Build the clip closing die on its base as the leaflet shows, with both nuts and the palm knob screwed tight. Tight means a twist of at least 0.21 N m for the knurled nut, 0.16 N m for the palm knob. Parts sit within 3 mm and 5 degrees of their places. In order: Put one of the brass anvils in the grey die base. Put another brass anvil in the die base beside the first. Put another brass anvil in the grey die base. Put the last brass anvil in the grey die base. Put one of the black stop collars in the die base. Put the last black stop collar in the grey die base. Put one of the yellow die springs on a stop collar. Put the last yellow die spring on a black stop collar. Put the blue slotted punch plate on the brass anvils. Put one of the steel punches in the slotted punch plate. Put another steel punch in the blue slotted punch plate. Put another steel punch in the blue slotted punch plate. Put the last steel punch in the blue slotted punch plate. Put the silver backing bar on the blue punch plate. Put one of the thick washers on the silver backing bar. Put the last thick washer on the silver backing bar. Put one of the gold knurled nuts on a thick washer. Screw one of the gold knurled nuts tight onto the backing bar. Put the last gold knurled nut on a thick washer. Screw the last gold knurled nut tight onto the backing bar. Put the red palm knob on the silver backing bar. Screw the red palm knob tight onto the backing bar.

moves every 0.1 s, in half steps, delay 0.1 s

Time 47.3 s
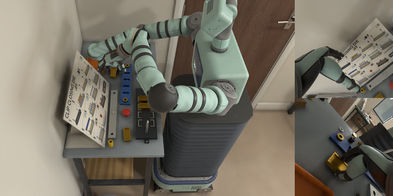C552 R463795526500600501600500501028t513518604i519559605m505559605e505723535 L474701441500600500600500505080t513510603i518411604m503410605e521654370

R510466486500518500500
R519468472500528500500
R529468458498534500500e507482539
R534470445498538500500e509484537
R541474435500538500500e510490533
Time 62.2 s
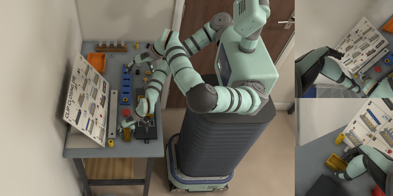C552 R489795420502598480401500489028t513519604i520560605m506560605e543736498 L503701442500600500600500505080t513510603i518411604m503410605e550654372

Rt503528490
hold
R502494502
R502478502500496500500
R505462503500490500500
R510458510498478500500
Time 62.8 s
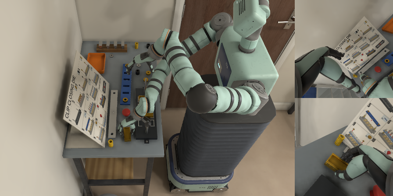C552 R490792420503598480401500486028t513519604i520560605m506560605e542736500 L503701441500600500600500505080t513510603i518411604m503410605e550654372

R515458517498466500500
R521464525500462500500
R523472528500462498500
R528480531500460498500
R530482533500460500500e486482555
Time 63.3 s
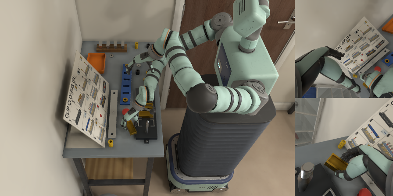C552 R495784426510598481412500453028t513519604i520560605m506560605e537733515 L503701442500600500600500505080t513510603i518411604m503410605e550654372

R531484535500462500500e487480551
R530488533500462498500e490482547
R530490529500460498500
R529490523500460500500
R526490518500462500500
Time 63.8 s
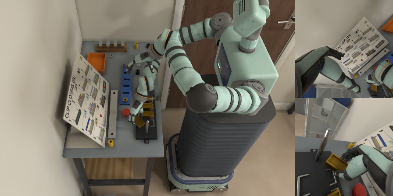C552 R503782434515598486434500425028t513519604i520560605m506560605e535729527 L503701442500600500600500505080t513510603i518411604m503410605e550654372

R525492512500462498500
R523494506500460498500
R523496502500460500500t504529489
R520498500500462500500
R520500500500462500500
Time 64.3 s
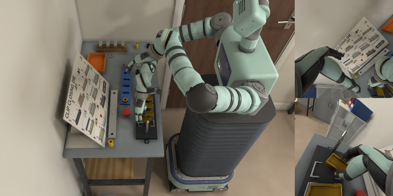C552 R509782435519598493466500406028t513519604i520560605m506560605e534727528 L503701442500600500600500505080t513510603i518411604m503410605e550654372

R520504500500462500500
R518508501500462500500
R514512501500462500500
R513516502500466500500
R509510502500480500500
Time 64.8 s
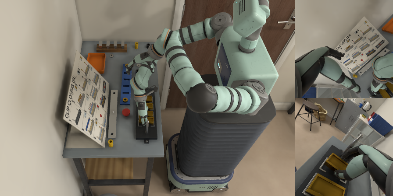C552 R513786436521598500501500400028t514519604i520560605m506560605e535730522 L503701442500600500600500505080t513510603i518411604m503410605e550654372

hold
hold
hold
R500498500
R498502500502498502500
R500506500504498501500
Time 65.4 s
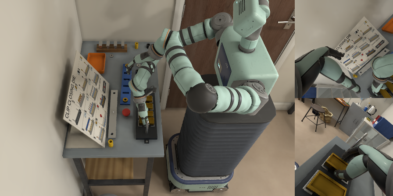C552 R513787436521598501504500400028t514519604i520560605m506560605e535730521 L503701442500600500600500505080t513510603i518411604m503410605e550654372

R500506500
R500506500
R502504502
R502500502
hold
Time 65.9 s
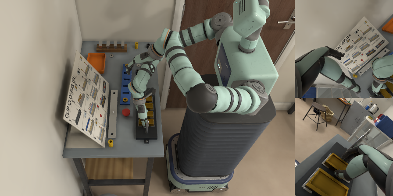C552 R513790436521598503504502400028t514519604i520560605m506560605e536731520 L503701442500600500600500505080t513510603i518411604m503410605e550654372

R502496500
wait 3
R502496502t501515496i499492498m499492498
Rt500499500i500499500m500499500
Ri500501500m500501500
Rt500499500i500502500m500502500
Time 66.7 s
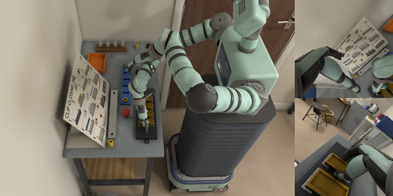C552 R513790436520598502504502400032t513517605i521561605m506561605e536731520 L503701442500600500600500505080t513510603i518411604m503410605e550654372

Rt500499500i500502500m500502500
Rt500498500i500503500m500503500
Rt500494500i500506500m500505500
Rt500496500i500504500m500503500
Ri500501500
Rt499499500m499500500
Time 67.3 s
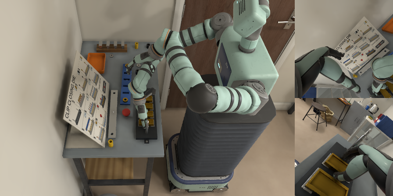C552 R513790436520598503504502400040t513513605i520566605m506566605e536731519 L503701442500600500600500505080t513510603i518411604m503410605e550654372

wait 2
R498480502t499498500i500501500m500501500
R494462501
R494460501t500499500
R495468507
R492478524499502496500
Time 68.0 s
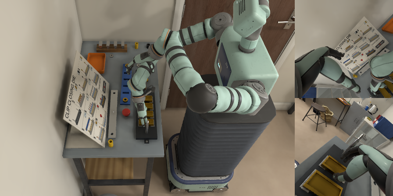C552 R512783436520598502504502400043t512512605i521567605m505567606e534728521 L503701442500600500600500505080t513510603i518411604m503410605e550654372

R487484541499506494500
R481488564501508492500
R479492583501508492500
R479492593499508492500
R480494599499508492500
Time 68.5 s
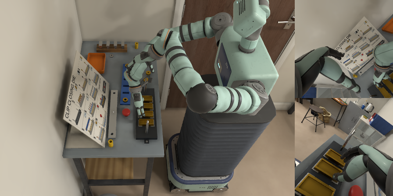C552 R507781452526597501498501400043t512511605i521567605m505567606e535727536 L503701442500600500600500505080t513510603i518411604m503410605e550654372

R480496601501508494500
R482498601501508494500e515488560
R484500599501508492500
R484500599501506492500
R486502600499506494500
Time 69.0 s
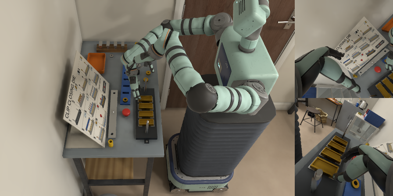C552 R502780480532595498490501400043t512511605i521567605m505567606e541725553 L503701442500600500600500505080t513510603i518411604m503410605e550654372

R488504602499508494500
R492504599501508494500
R492506599501506494500
R492508599499506492500
R496510598499508492500
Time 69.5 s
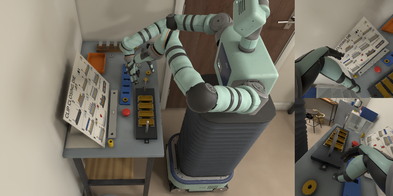C552 R499782508538592494484500401043t512511605i521567605m505567606e548724564 L503701442500600500600500505080t513510603i518411604m503410605e550654372

R498510590499508494500
R502512577499506494500
R502510557
R505510536502502500500
R503504516
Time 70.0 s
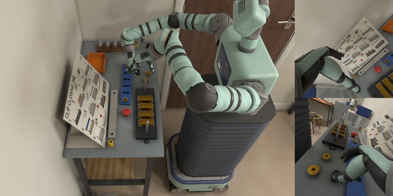C552 R498786528542590490478499402043t512511605i521567605m505567606e551725567 L503701442500600500600500505080t513510603i518411604m503410605e550654372

hold
hold
hold
hold
hold
R503496495
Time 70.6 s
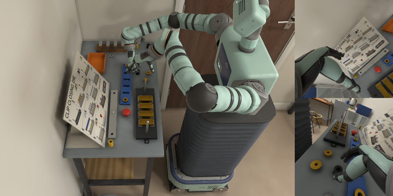C552 R498787530541591491478500402043t512511605i521567605m505567606e551725567 L503701442500600500600500505080t513510603i518411604m503410605e550654372

hold
hold
hold
R504514497
R504528497
R504530497
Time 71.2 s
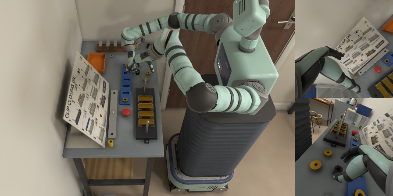C552 R499789529541591491478500402043t512511605i521567605m505567606e551727565 L503701442500600500600500505080t513510603i518411604m503410605e550654372

R504524497
R502512500
R502502500
hold
hold
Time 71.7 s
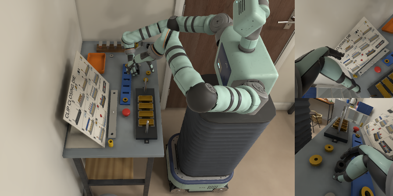C552 R499794529541591490478500402043t512511605i521567605m505567606e550729563 L503701442500600500600500505080t513510603i518411604m503410605e550654372

Rt500505500i499495500m500495500
hold
Rt500505500i500495500m500494500
Rt500505500i500496500m500494500
Rt500504500i500496500m500494500
Rt500504500i500496500m500494500
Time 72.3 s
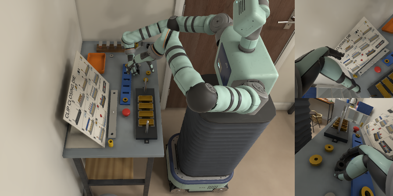C552 R499794529541591491478500402029t513518605i520560605m505559606e550729563 L503701442500600500600500505080t513510603i518411604m503410605e550654372

Rt500505500i500496500m500494500
Rt500505500i500496500m500494500
Rt500500499i500496500m500499500
Ri500495500m500500499
Ri500495500
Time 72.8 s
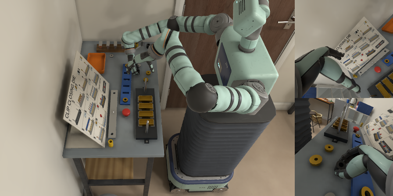C552 R499794529541591491478500402022t513520605i520554605m505554606e550729563 L503701442500600500600500505080t513510603i518411604m503410605e550654372

Rt500505500i500499500m500496499
Rt501514497i499497498m500493497
Rt502517496i499496498m500492497
Ri499495498
Rt501515496i499494498m499492497
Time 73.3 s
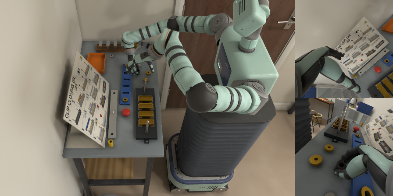C552 R499794529541591491478500402018t513522604i520553605m506553605e550729563 L503701442500600500600500505080t513510603i518411604m503410605e550654372

Rt500515496m499491497
Rt500516496
Ri499494498
R504490497t501517495i499493498
R504478497
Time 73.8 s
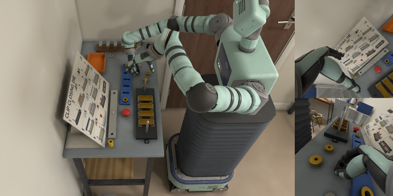C552 R499793529541591491478500402018t513522604i520553605m505553605e550728564 L503701442500600500600500505080t513510603i518411604m503410605e550654372

R502472487500502500500m499490496
R500472469500508500500t500518495
R500474447500512500500
R500470425500512500500t500518494
R502466410500514500500t501519494i499492498m500489495
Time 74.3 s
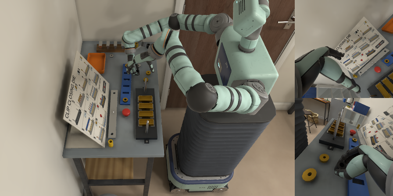C552 R498787518541591488471501404018t513522604i520553605m504553606e551726566 L503701442500600500600500505080t513510603i518411604m503410605e550654372

R504464402498514500500t501520494e488490492
R506464397498514500500i499492497
R507464397498512500500
R512462398498512500500
R514462398500512500500
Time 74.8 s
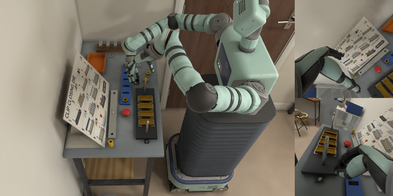C552 R499778491539591483459500409017t513522604i520552605m505553605e547724563 L503701442500600500600500505080t513510603i518411604m503410605e550654372

R516462399500512500500
R520462399498512500500
R522462400498514500500
R525462402500514500500
R527462402500512502500
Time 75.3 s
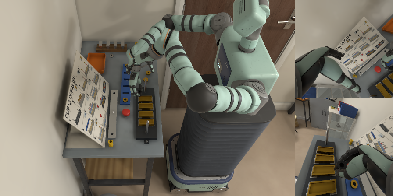C552 R504768463537590479449501414017t513522604i520552605m505553605e539720553 L503701442500600500600500505080t513510603i518411604m503410605e550654372

R529464401498512502500e468476447
R531466401498512500500
R531470401498512500500
R527476402500512500500
R525480406500512500500t500520494m500488495
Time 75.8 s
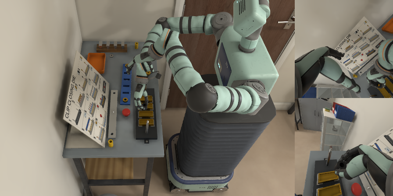C552 R511760435534590475440500420017t513522604i520552605m505553605e531714536 L503701442500600500600500505080t513510603i518411604m503410605e550654372

R522484421498512500500
R518490442498512500500
R510494466500510502500
R506496487
hold
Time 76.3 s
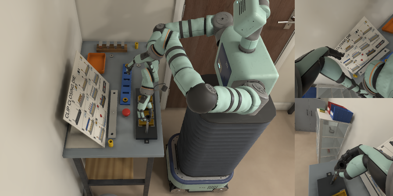C552 R514759421531591472433500426017t513522605i520552605m505553605e529714524 L503701442500600500600500505080t513510603i518411604m503410605e550654372

hold
hold
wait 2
R501498504
hold
R503496504
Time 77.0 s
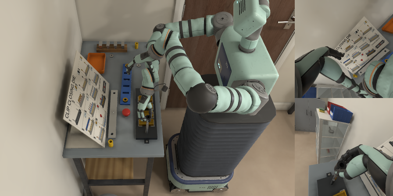C552 R514759421531591472433500426017t513522605i520552605m505553605e529714524 L503701442500600500600500505080t513510603i518411604m503410605e550654372

hold
hold
R502502500506500509500
R504508497511500516500
R504512499508500513500
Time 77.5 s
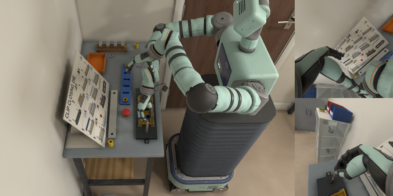C552 R514759422527593474433499426017t513522605i520552605m505553605e529713523 L503701442500600500600500505080t513510603i518411604m503410605e550654372

R504516499
R502526502
R502532502
R502534502
R502536502
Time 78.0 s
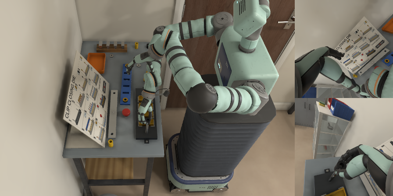C552 R514767421524594477433499426017t513522605i520552605m505553605e530718522 L503701442500600500600500505080t513510603i518411604m503410605e550654372

R502534500
R502534500
R502534502
R502536502
R502534502
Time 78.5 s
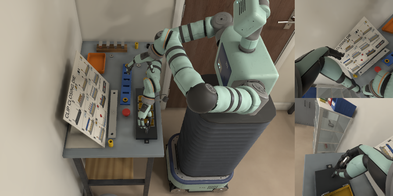C552 R514777421524594477433499426017t513522605i520552605m505553605e533724521 L503701442500600500600500505080t513510603i518411604m503410605e550654372

R502534502
R502534500
R504532499
R502526502t501520493i498494498m499488494
R502518502
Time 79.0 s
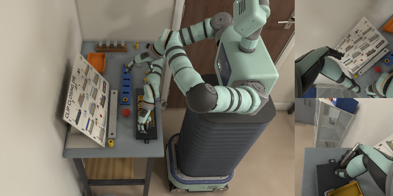C552 R514787421524594477433499426017t513522605i520552605m505553605e535730519 L503701442500600500600500505080t513510603i518411604m503410605e550654372

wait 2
Rt500515496i500495499m500491496
Rt500505499i500498500m500497499
Rt500499500i500501500m500501500
Rt500499500
Rt500498500i500502500m500501500
Rt500498500i500502500m500502500
